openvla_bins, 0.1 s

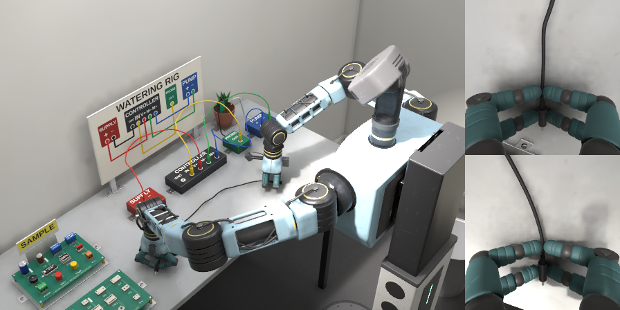R 133 100 1989, 2 77 64, 18 -63 75, 1, tips 19 -8 109, 19 9 109, -19 13 109, -19 -12 109. L -214 321 1733, 2 77 64, 99 8 -12, 1, tips 19 8 109, 19 -9 110, -19 -12 109, -19 12 109. Base. Camera 1340, -2 -77 -64

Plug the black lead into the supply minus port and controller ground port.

128 128 128 128 128 128 0 128 129 128 128 128 128 128 128 128 128 128 128 128 128 128 128 128 128 0 128 127 128 128 128 128 128 128 128 128 128 128 128 128 128
